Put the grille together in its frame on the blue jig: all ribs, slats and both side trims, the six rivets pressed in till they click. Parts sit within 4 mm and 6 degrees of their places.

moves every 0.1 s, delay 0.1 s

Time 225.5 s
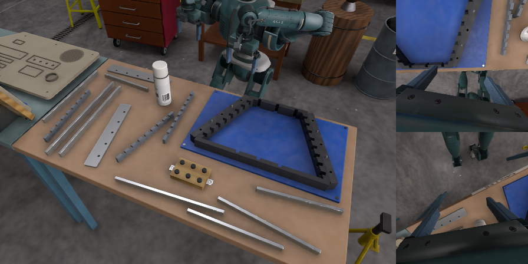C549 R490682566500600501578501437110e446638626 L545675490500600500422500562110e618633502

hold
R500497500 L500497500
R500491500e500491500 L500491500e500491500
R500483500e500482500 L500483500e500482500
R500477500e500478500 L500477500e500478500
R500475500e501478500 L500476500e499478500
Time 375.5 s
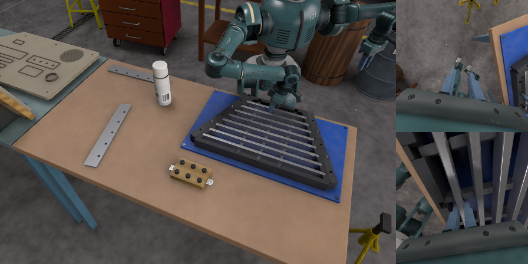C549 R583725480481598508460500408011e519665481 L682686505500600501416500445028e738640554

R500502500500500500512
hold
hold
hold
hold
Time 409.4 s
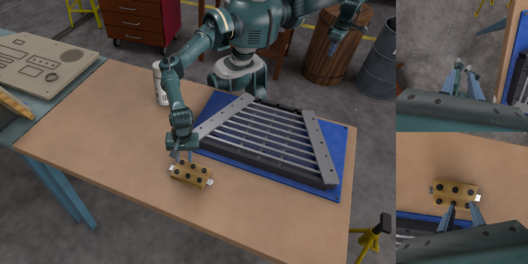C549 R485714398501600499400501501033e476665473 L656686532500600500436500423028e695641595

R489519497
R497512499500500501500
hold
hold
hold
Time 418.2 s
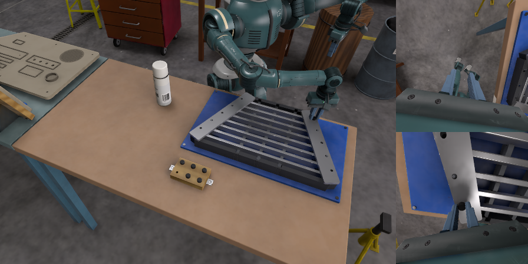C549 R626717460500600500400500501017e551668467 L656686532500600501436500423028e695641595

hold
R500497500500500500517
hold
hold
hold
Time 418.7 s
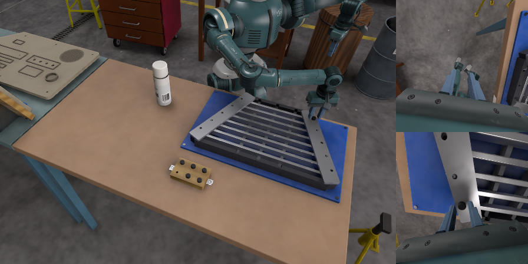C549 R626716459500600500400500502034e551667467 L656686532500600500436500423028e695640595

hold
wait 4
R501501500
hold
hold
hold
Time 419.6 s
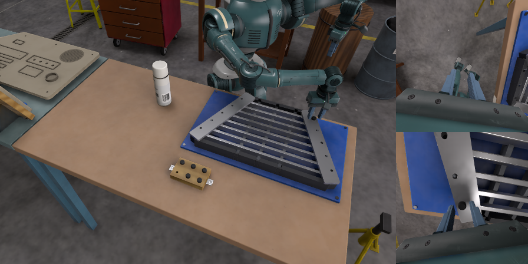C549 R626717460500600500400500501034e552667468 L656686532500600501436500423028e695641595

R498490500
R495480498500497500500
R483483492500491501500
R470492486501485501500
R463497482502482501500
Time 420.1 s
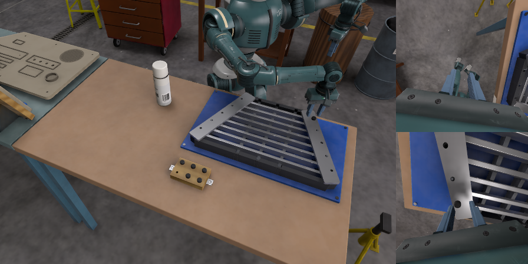C549 R619711456499600500401499489034e545664465 L656686532500600500436500423028e695641595

R463499482502481501500
R464500483502481501500
R464500483502481501500
R463500483501481501500
R463501483501481501500
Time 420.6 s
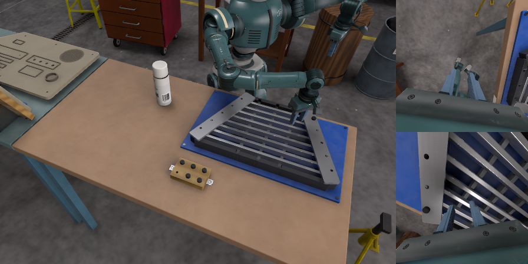C549 R599710446497600503411499454034e527664460 L656686532500600501436500423028e695641595

R464501483501482501500
R464500482502481501500
R463500482502481502500
R463500482501481502500
R463500482501481501500
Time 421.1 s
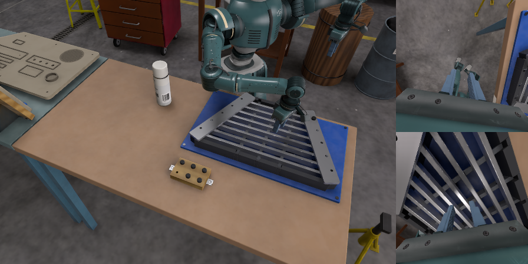C549 R578710436494600504434499425034e511664460 L656686532500600501436500423028e695641595

R463500482501481501500
R462500482501481502500
R462500482500481502500
R462500482500481501500
R462500482500481502500
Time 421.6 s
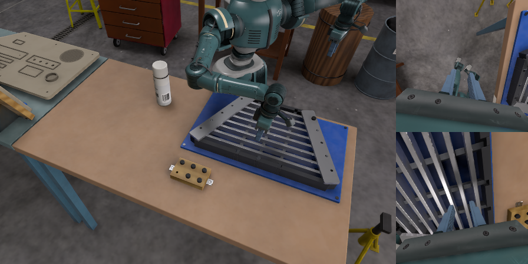C549 R558710426491600502465499406034e498663463 L656686532500600501436500423028e695641595

R462500481500481502500
R462500481500481502500
R462500481500481502500
R463500482500480502500
R463500482500481502500
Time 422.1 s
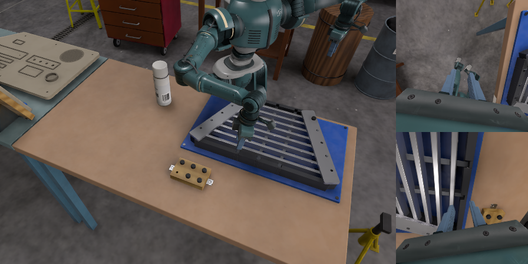C549 R537710416487599498501498400034e487662467 L656686532500600501436500423028e695641595

R464500482500481502500
R464500482500481502500
R464500482500481502500
R464500482500481502500
R464500482499481502500
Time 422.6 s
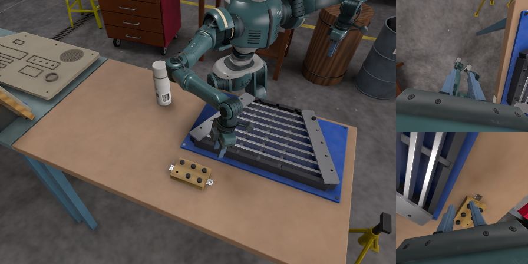C549 R516710405486599493537499407034e480661470 L656686532500600501436500423028e695641595

R463501482499481502500
R463503482500481502500
R464509481500481501500
R466515482499484501500
R476519487499489501500
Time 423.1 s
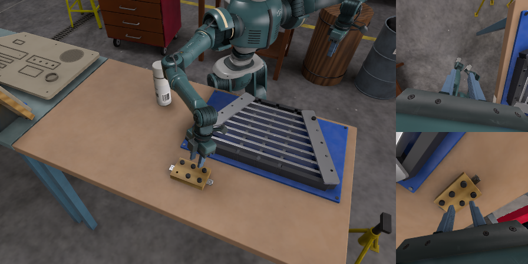C549 R497714395487598487566499425034e477662472 L656686532500600501436500423028e695641595

R487519492500494501500
R496512496500498501500
hold
hold
hold
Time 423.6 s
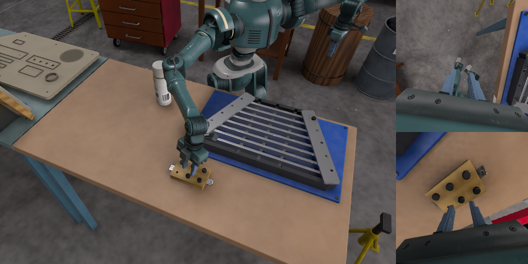C549 R493719393487598486570500428034e478664472 L656686532500600501436500423028e695641595

hold
R498508499
R496517498
R496520497
R498517497
R499510498
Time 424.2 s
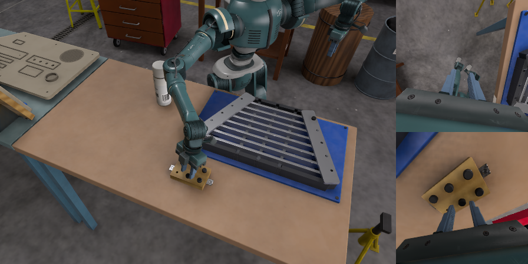C549 R492726392486598486570500428034e479666471 L656686532500600501436500423028e695641595

hold
hold
R500499500500500500466
hold
R500500500
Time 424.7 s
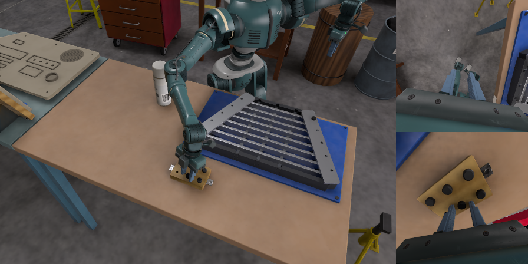C549 R492728391487598486570500428024e479667471 L656686532500600501436500423028e695641595

hold
hold
hold
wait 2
R500490500
R500477500
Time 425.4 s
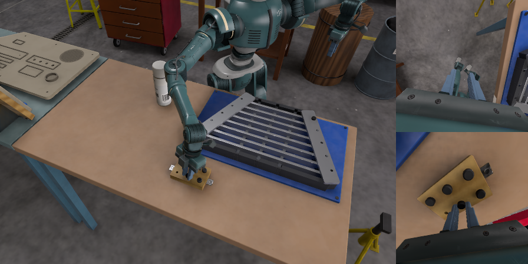C549 R492726391487598486570500428017e479666471 L656686532500600501436500423028e695641595

R501465502
R504458506500501500500
R509457515500504500500
R515462525500506500500
R521474535500508500500
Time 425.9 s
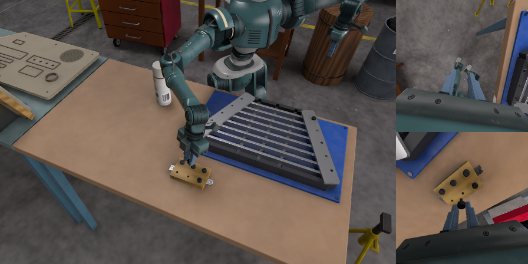C549 R496705398486598486566499425017e474660474 L656686532500600501436500423028e695641595

R525486542501510500500e484494514
R527495545501510500500
R527500545501510499500
R527501546501511499500
R528501546501511500500
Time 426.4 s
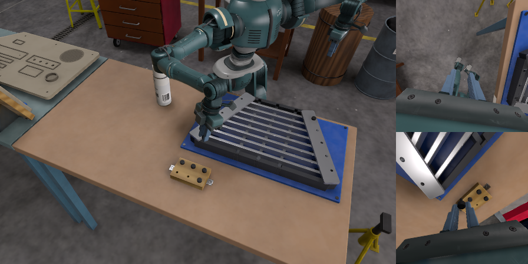C549 R509701422483598489550499414017e466658481 L656686532500600501436500423028e695640595

R528502546501511500500
R528502546501511499500
R528501547501510499500
R528501546501510500500
R529501547501511500500
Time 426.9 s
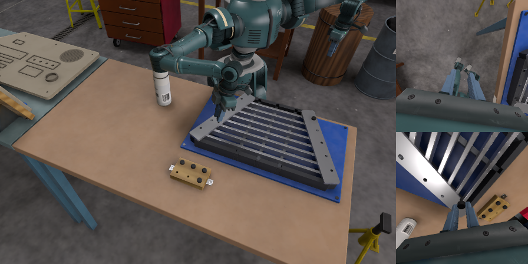C549 R524701448481598493533499405017e466659481 L656686532500600501436500423028e695640595

R529501547501511500500e512497490 Le500500501
R529501546501511499500
R529501547501511499500
R528501547501510500500
R528502546501510500500e528495481
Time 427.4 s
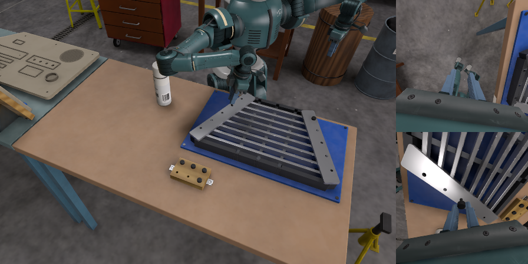C549 R539701473480598496513499401017e475658473 L656686532500600501436500423028e695640595

R528505544501510499500e531489482
R525508540501509499500e532490484
R518512529501507500500e527499487
R510514517501504500500
R504510508
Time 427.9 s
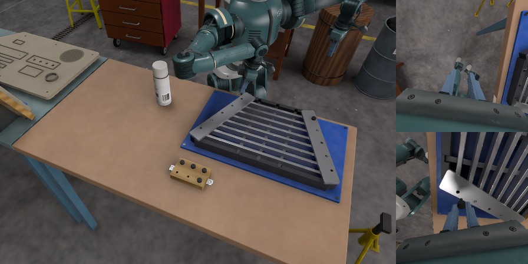C549 R549706491480598499499499400017e490656466 L656686532500600500436500423028e695640595

hold
hold
R501500500
hold
hold
hold
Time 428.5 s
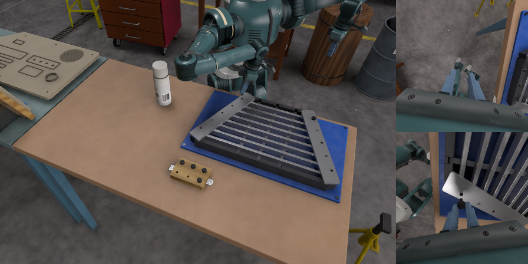C549 R550707492480598500498500400017e490656465 L656686532500600501436500423028e695640595

R500506499
R500511499
R500511500
R500509500500500499500
R500510500
